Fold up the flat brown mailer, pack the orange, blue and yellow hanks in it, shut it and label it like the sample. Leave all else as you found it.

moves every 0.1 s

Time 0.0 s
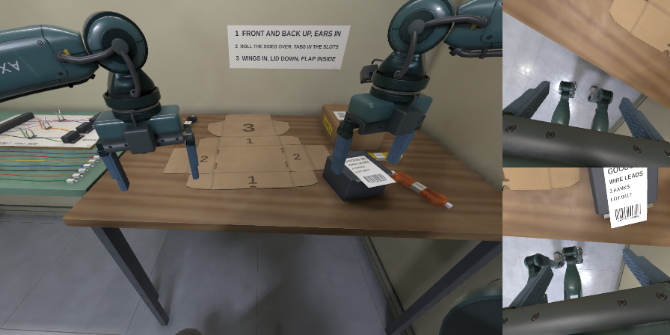C538 R553560328500600501597500525110e610500279 L461565322500600500597501524110e401521279

hold
R500498500 L500498500
R500493500e500493500 L500493500e500493500
R500486500e500485500 L500486500e500485500
R500479500e500479500 L500480500e500480500
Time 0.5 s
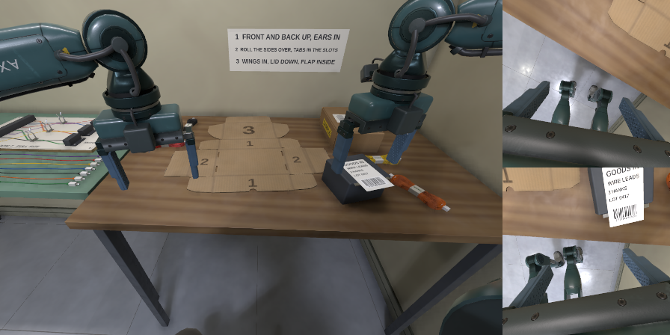C538 R554560328500600501597500525110e610501279 L461565322499600500597501524110e401521278

R500475500e500477499 L500475500e501477500
R500474500e499477499 L500474500e501477500
R500476500e500478500 L500476500e501478500
R500479500e500479501 L500479500e500479500
R500479500e500478500 L500478500e500478500
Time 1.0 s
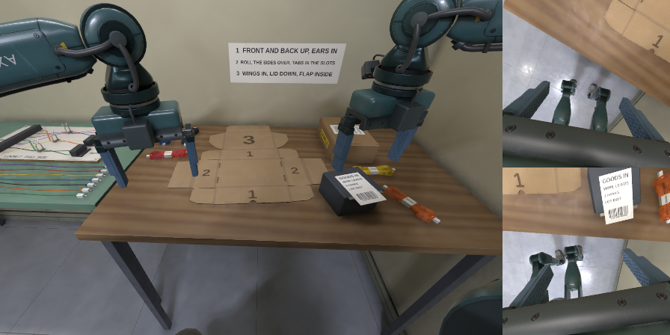C538 R553559328500600501597500525110e610501279 L461564322499600500597501524110e401521278

R500479500e500479500 L500479500e500478500
R500480500e500479500 L500480500e500479500
R500480500e500479500 L500480500e500479500
R500479500e500479500 L500479500e500479500
R500478500e500479500 L500479500e500479500
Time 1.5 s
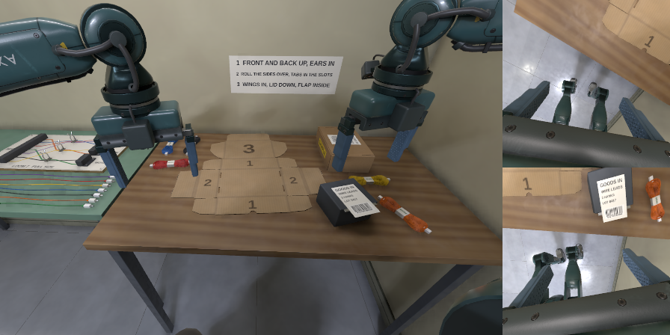C538 R553559328500600501597500525110e610501279 L461563322499600500597501524110e401521278

R500481500e500480501 L500481500e500480500
R500486500e501481501 L500485500e499482500
R500493500e501488501 L500492500e499489500
L500498500
hold
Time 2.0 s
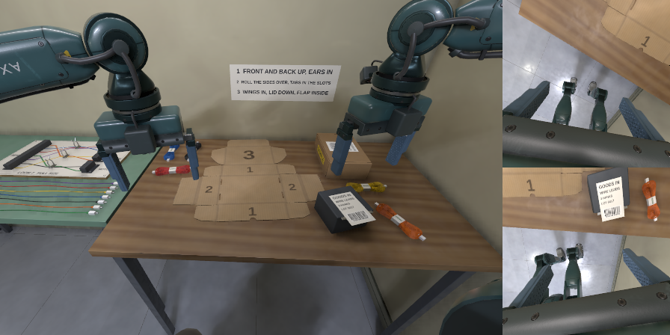C538 R553561329500600501597500525110e610500279 L461565322500600500597501524110e401521279

R500499500
hold
hold
hold
R502500501500501501500
R506500502501503502500
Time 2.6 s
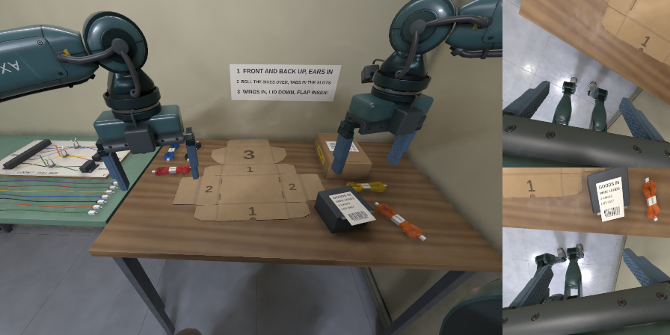C538 R554560329499600501597501524110e611500279 L461565322500600500597500524110e401520278

R510500503501506503500
R513500504502507504500e511508490
R515501506502509506500e513510488
R516503506502510508500e517516486
R517505506502511509500e518522487
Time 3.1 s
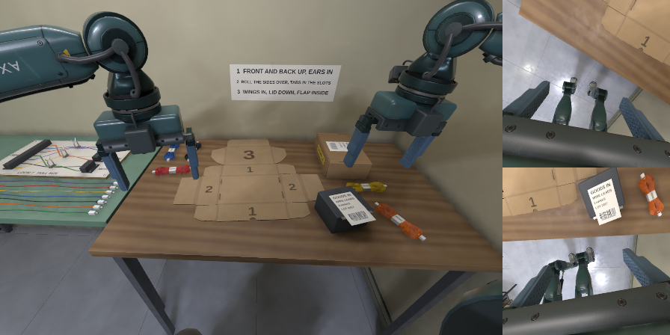C538 R561561331488599505599511509110e617506273 L461565322500600500597500524110e401520279

R517508506501512510500e519526487
R515511507501513511500e518530488
R511514507500512513500e518535489
R506517507500511514500e515540493
R499520508499510515500
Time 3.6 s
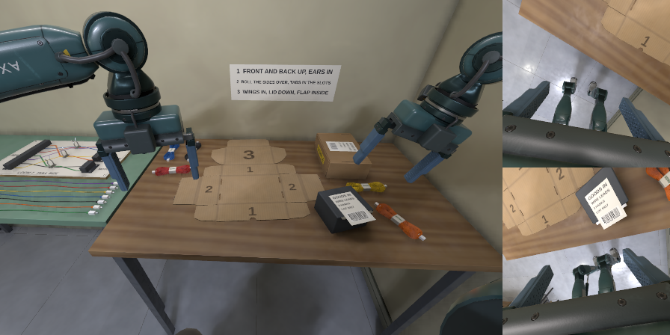C538 R567568335467594511593535488110e627524268 L461565322500600500597500524110e400520279

R492522509498508515500e508544502
R484523509497505514500e503543509
R476523508497503512500e499545515
R470523506496500510500e494544519
R466521505496497507500e488536525
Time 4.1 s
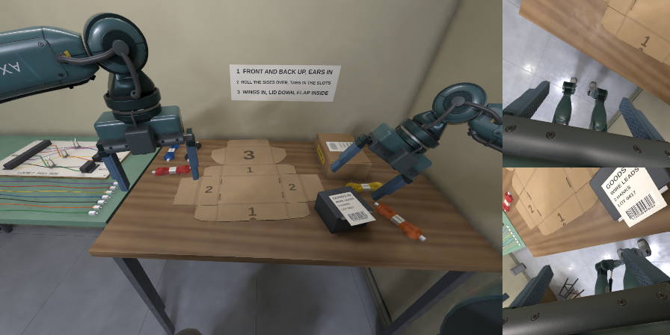C538 R556580339447584508582554480110e627548273 L461565322499600500597501524110e400520279

R464520503496494503500e484531529
R464520500496491499500e481524531
R465518498497489496500e478518533
R468515498498488493500e476512533
R471513498499488490500e475505533
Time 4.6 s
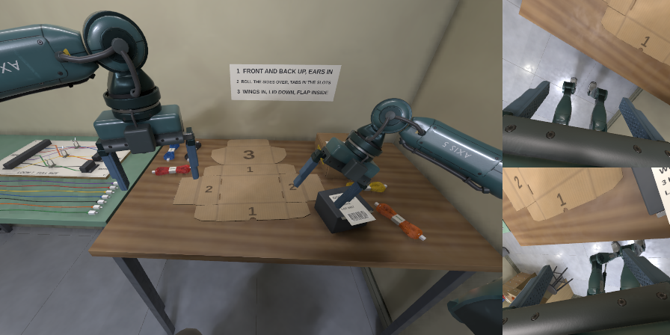C538 R538590339452587493588548492110e617560290 L461565322499600500597501524110e401521278

R474510498501488488500e474500532
R476507498502488487500e475494530
R480505500503489487500e474491528
R484503502504491486500e475489525
R487501502505492487500e476487522
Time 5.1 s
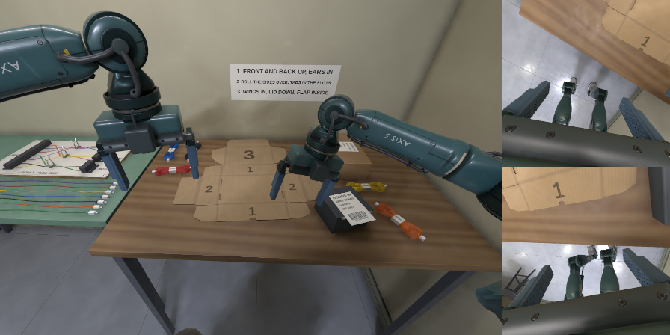C538 R526593339477597491596524512110e603557305 L461565322499600500597501524110e401520278

R489498503505492488500e478485519
R492497504505493488500e482486515
R495497504505495489500e484488512
R496497503505496491500e488487509
R498497503504497493500e492489506
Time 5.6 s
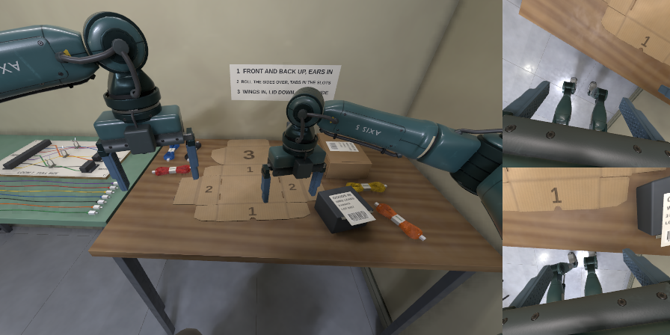C538 R523591341497600498597504523110e594550313 L461565322499600500597501524110e401520279

R498498502503498495500
R499499502
hold
hold
R500499499500499500500
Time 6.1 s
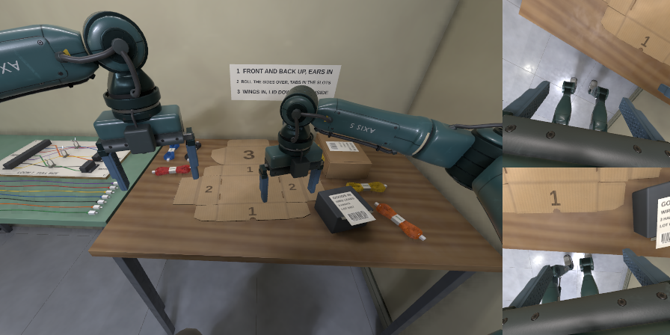C538 R523591342500600500597500524110e592548315 L461565322499600500597501524110e401520278

hold
R500500500 B501500500
B507498498
B518494494
B531489489
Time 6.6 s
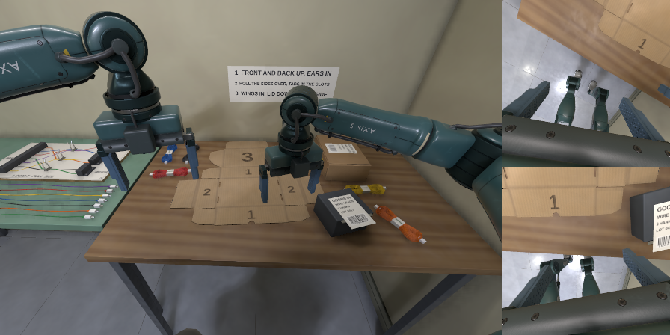C538 R523591342500600500597500525110e592548314 L461565323500600500597500524110e400521277

B543485485
B552482481
B557480480
B559479479
B558479480
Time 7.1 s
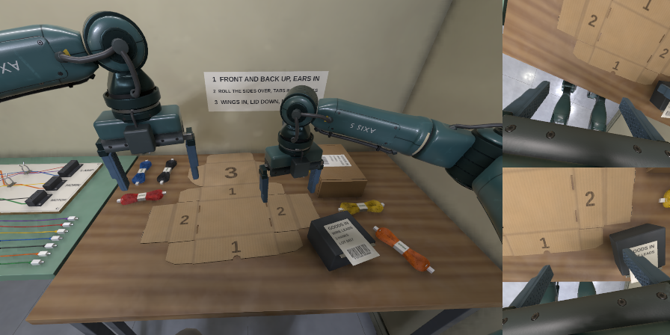C538 R523591342500600500597500525110e591548312 L461565322500600500597501524110e400520274

B554481481
B546484484
B535488488
B523492492
B510497496
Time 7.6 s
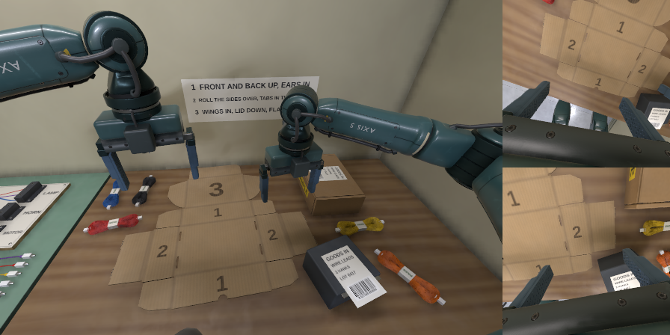C538 R523591342500600500597500525110e592548314 L461565322499600500597501524110e400520277

hold
hold
hold
hold
hold
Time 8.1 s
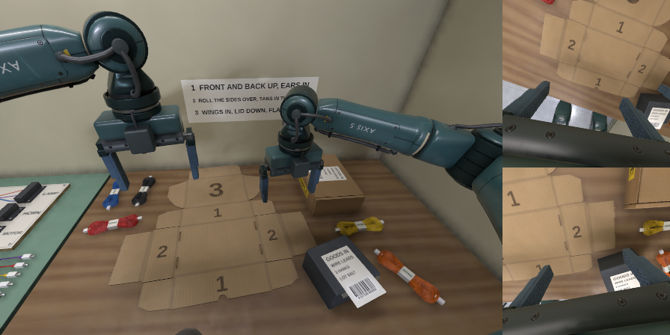C538 R523591342500600500597500525110e592548314 L461565322499600500597501524110e401520278

hold
R495506500500500500460 L499509503500500500460
R491512500500501500460 L499519508500501500460
R487517500500502500460 L498527512500501500460
R485518501500502500460 L498532513500501500460
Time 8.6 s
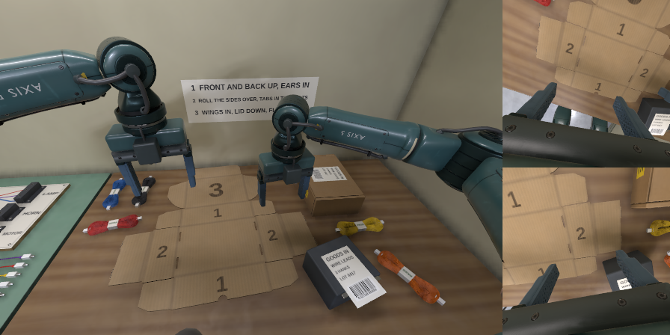C538 R518596342500600500597500523086e589550316 L460574326499600500597501523085e401524280

R483520501500502500460 L497538514500502500460
R482523501500502500460 L496543515500502500460
R481528500500502500460 L494547514501502500460
R481532500501502500460 L493548512501502500460
R482533500501502500460 L492549509501502500460
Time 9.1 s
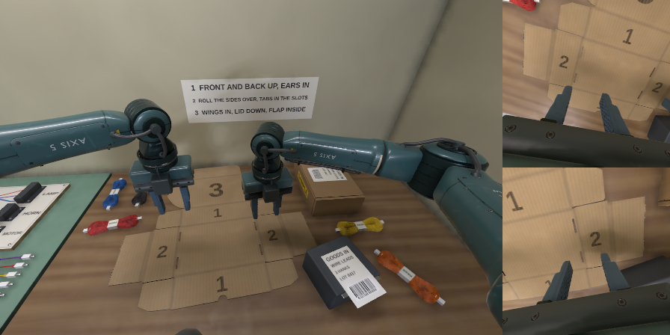C538 R509611342500600500598500520041e581556319 L458597333500600500598500520040e402536283

R484533500500502500460 L491550506500502500460
R488534500500503500464 L491549503500502500464e498520500
R490533500 L492547501
R493530500 L494545500501501500500
R497525500 L495542500
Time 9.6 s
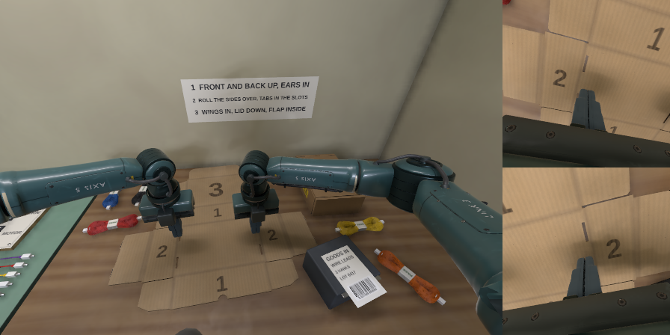C538 R503627342500600500599500517000e574564319 L454622334500600500599500517000e401548283

R499521500 L497536500
R499518500 L499530500
R499515500 L500522500
R500512500 L500516500
R500509500
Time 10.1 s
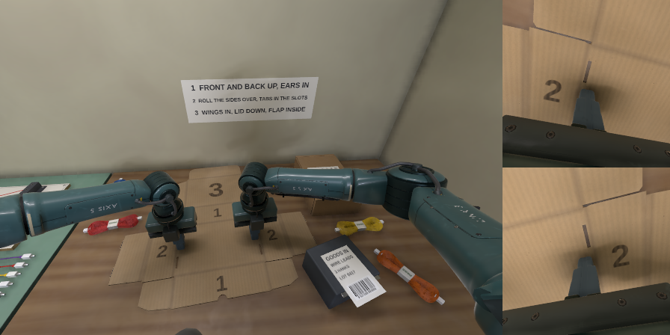C538 R502633343500600501599500517000e573568319 L453635335500600501599500517000e403555284

L500504501
hold
hold
R497507501499499500500 L497505499500499500500
R494505502499497500500 L495505498500498500500
R488505503500495500500 L491505495499496500500
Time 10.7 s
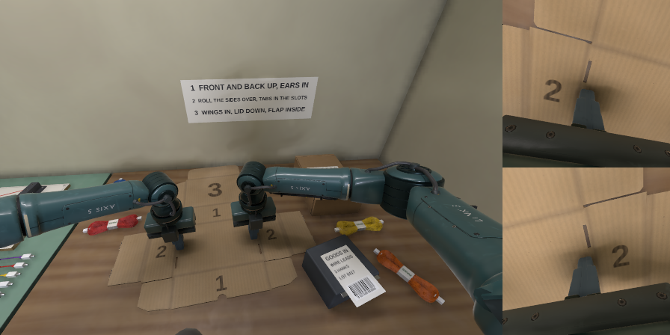C538 R501633343500600500598500519000e571567319 L452634334500600501598500519000e402555283

R485505503500494500500 L489505493499495500500
R486505503500494501500 L489505492499495500500
R488505502499496501500 L490505493499496500500
L493505495499497501500
R496503500500499500500 L495504497499498501500
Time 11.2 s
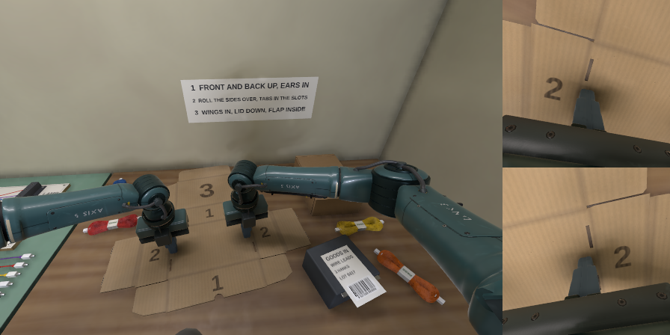C538 R497633344500600500597500525000e567567320 L449634332500600501597500525000e398555281

R499495501 L495499498
R501486504 L494493500
R508480514 L489485505
R516482525 L483480510
R523487535 L471483516500500500500
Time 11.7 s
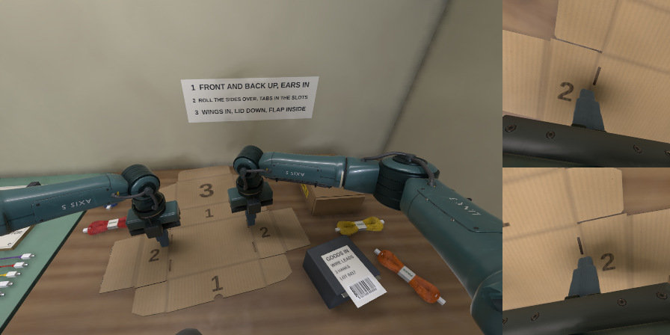C538 R501626352500600500597500526000e569564320 L443628334500600500597500526000e396552279

R526490541 L463487522
R527491543500501501500 L457490524
R526493541 L457493524500501500500
R522499535 L461497522
R516507525 L470503517
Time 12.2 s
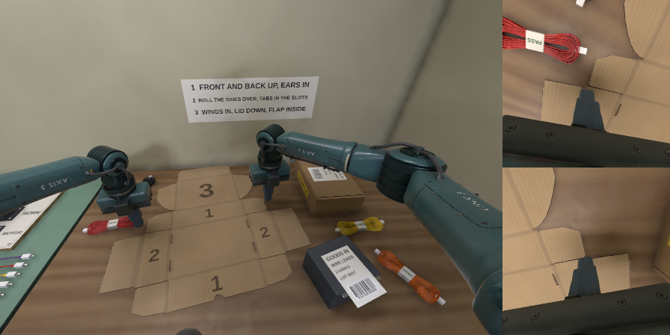C538 R514623372499600500597501525000e570560321 L422625346500600500597500525000e395551278

R509514514 L482511510
R503516505 L493516504
R500510501 L499512501
hold
R500501500
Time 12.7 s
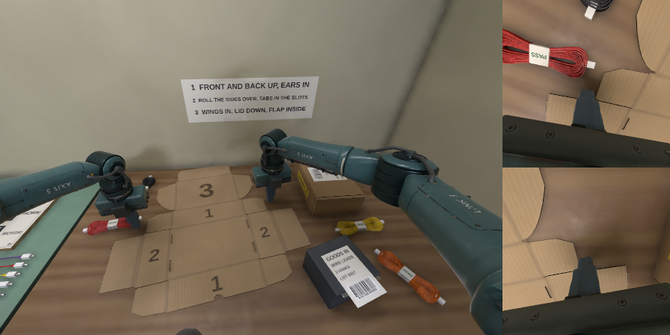C538 R516628374500600500597500525000e568562321 L419629348500600500597500525000e397554279

hold
hold
hold
R501508500500501500500 L500508503500501500500
R502516500500502500500 L500516505
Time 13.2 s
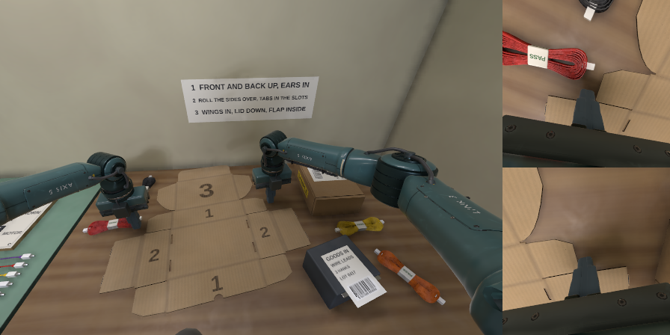C538 R516631375500600500597500524000e568563321 L419632349500600500597500524000e397554280

R502518500 L500518504500501500500
R501513500 L500514502
R500507499 L500508500
R500506499
R500506499499500499500
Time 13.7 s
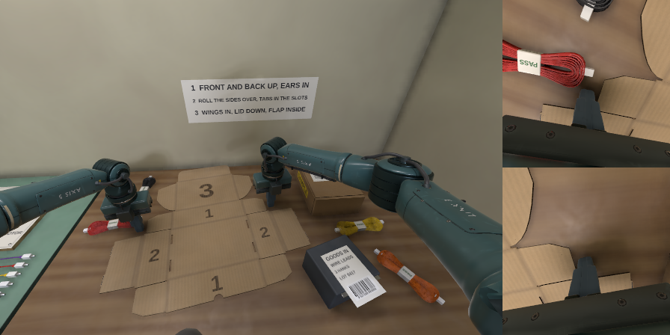C538 R516634375499600501597501523000e567565321 L418635350500600500597500524000e399557281

hold
hold
R497504500 L503504501
R493502500 L506502502
R490502499 L509501503
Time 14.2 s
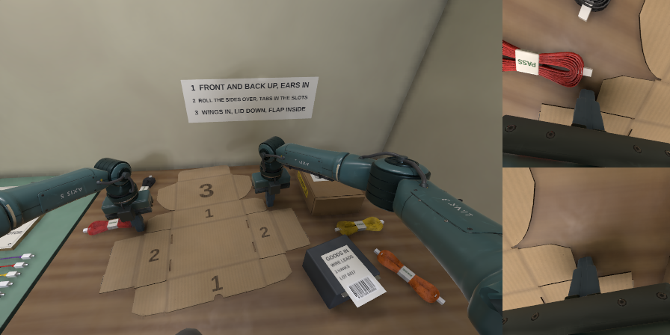C538 R515634375500600500597499523000e566565321 L419635350500600500597500524000e400557281

R489501499 L510500503
R491497498 L507496502
R495492499 L503491501
R493485499 L506485502
R492480498 L508480502
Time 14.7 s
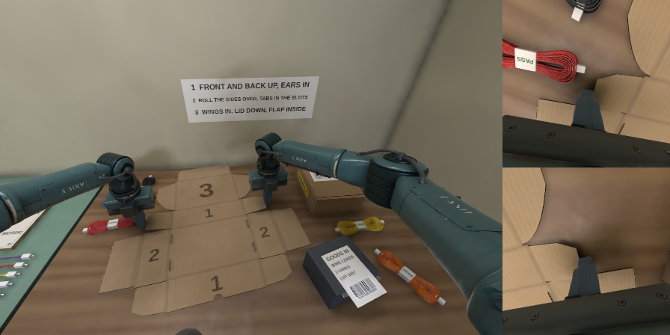C538 R513630374501600500597499523000e564563321 L421631351499600500597501524000e401556282

R488478497 L511478503
R487479497 L512480503
R495484499 L505485501
R505493501 L495493498
R514507503 L486507497
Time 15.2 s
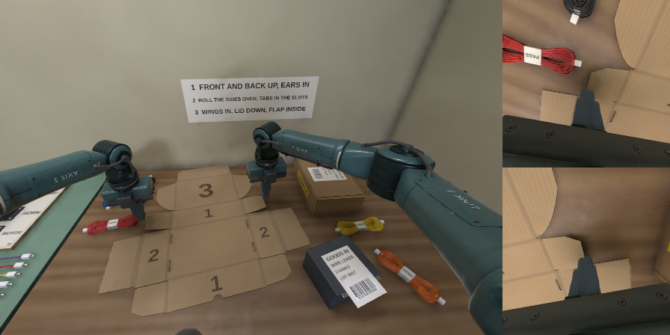C538 R513623374500600500597500524000e565560322 L422624351500600500597500524000e399552281

R515518503 L485518496
R511517503 L489517497
hold
hold
hold
hold
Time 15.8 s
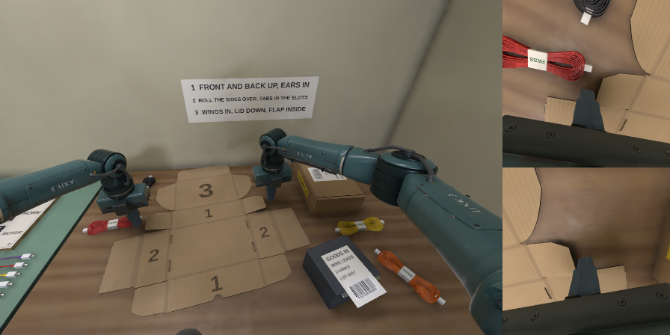C538 R516628375500600500597500523000e567562321 L419629350500600500597500524000e398554280

hold
R498509499 L501509500
R496518499 L502518501
R492515498500500502500 L506515502500500498500
R489503498499500505500 L510503503501500496500
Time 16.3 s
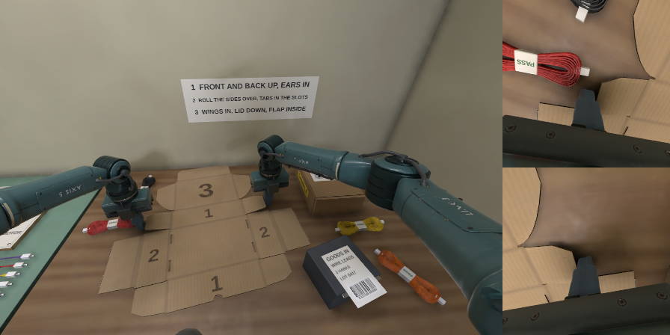C538 R514633374498600500597502523000e566564320 L420634350502600500597498524000e400557281

R487490497498500510500 L513490503503500490500
R485483496496500515500 L515482503504500485500
R478479494495500518500 L522479505505500482500
R471480493496499517500 L529481507505501483500e494497495
R463487491497499514500 L538487509504501486500e503499503
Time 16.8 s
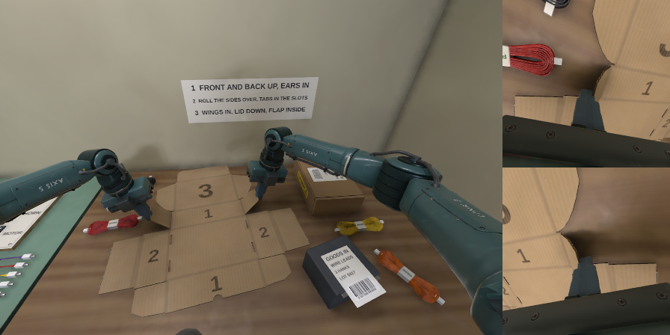C538 R504624372473596494593528523000e569564320 L430625353527596507593472522000e396557278

R462494491498500509500 L538493510502500491500e510503507
R462500490 L538500509501500495500
R464506491499500502500 L535507508
R470515493 L529515508
R476519494 L524519507
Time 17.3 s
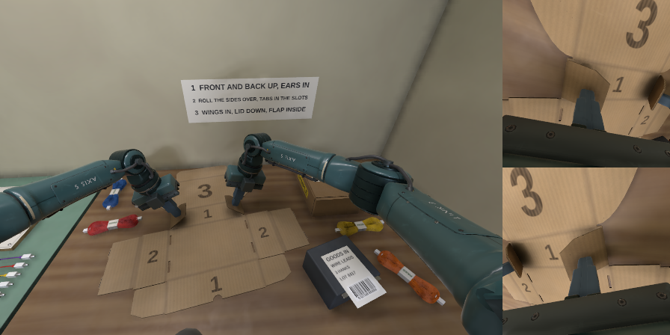C538 R486627368467594491591534522000e559567320 L448628357533594508591466522000e404559283

R485519496 L516519504
R492516498 L508515502
R497509499501500500500 L503509501
R500502500 L500503500
R505491501500500498500 L495491499499500502500
